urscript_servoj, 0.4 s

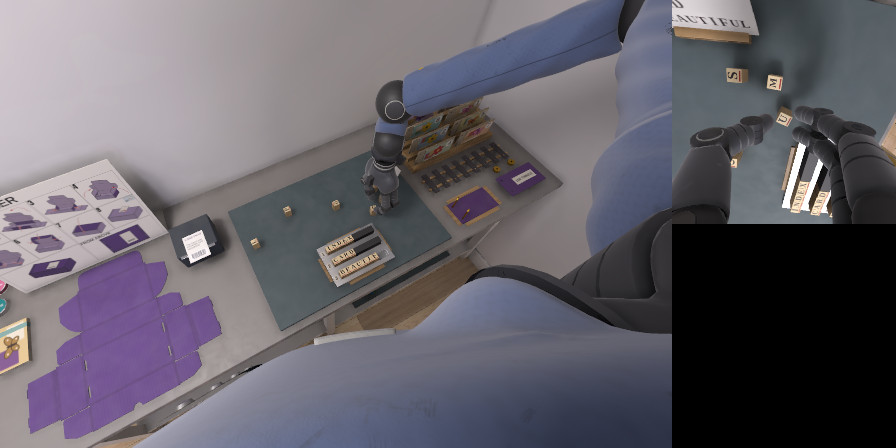R joints 86 52 -121 115 -60 -17 -47, 588 -323 81, 1 0 -100, -96 -28 0, 24, tips 0 -24 177, 15 22 178, -15 22 178. Torso joints 897. Head -19 60. Camera 119 -29 895, 46 -16 -87, -33 -95 0
servoj([1.4959, 0.9096, -2.1040, 2.0093, -1.0432, -0.2949, -0.8171])
rq_move(215)
set_thumb([0.000, -0.024, 0.177])
set_index([0.015, 0.022, 0.178])
set_middle([-0.015, 0.022, 0.178])
set_torso([0.897])
set_head([-0.3310, 1.0553])

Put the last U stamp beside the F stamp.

servoj([1.4511, 0.8946, -2.1046, 1.9706, -1.0091, -0.3128, -0.8262])
rq_move(234)
set_thumb([0.000, -0.017, 0.177])
set_index([0.015, 0.018, 0.178])
set_middle([-0.015, 0.016, 0.178])
set_head([-0.3315, 1.0525])
